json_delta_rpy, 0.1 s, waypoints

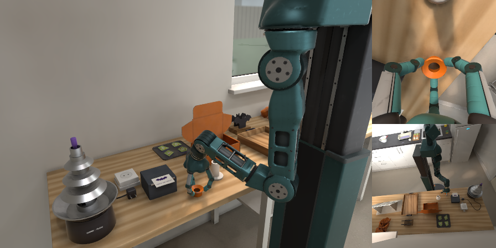R 214 -248 810, 0 0 -100, -6 100 0, 48, tips 0 -32 152, 28 16 152, -29 17 152. Base. Camera 548 474 1387, -35 -86 -36, -92 39 -3

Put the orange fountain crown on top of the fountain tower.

{"arm": {"position": {"x": 3.5, "y": -1.8, "z": 57.3}, "rotation": {"roll": -0.4, "pitch": -0.4, "yaw": 0.3}, "grip": 0.23, "thumb": {"thumb_x": 0.0, "thumb_y": 12.8, "thumb_z": -4.4}, "index": {"index_x": -16.6, "index_y": -9.5, "index_z": -6.7}, "middle": {"middle_x": 16.9, "middle_y": -9.4, "middle_z": -6.1}}, "base": {"forward": -0.4, "left": 0.0, "turn_left": 0.0}}
